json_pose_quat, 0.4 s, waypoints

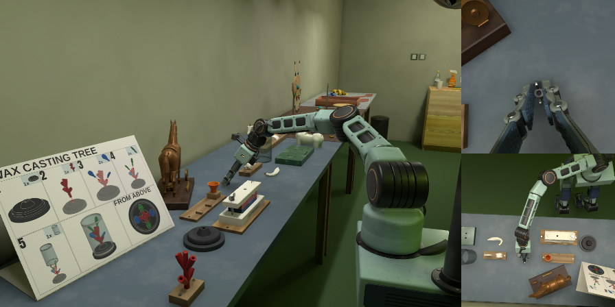R 599 -526 26, 57 -5 -82, -8 -100 0, 14. Base. Camera 152 875 554, 28 -92 -27, -96 -29 -1
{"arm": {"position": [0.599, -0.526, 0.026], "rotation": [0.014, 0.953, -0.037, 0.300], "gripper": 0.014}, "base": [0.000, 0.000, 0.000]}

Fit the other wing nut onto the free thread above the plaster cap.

{"arm": {"position": [0.519, -0.437, 0.096], "rotation": [0.019, 0.951, -0.057, 0.305], "gripper": 0.009}}
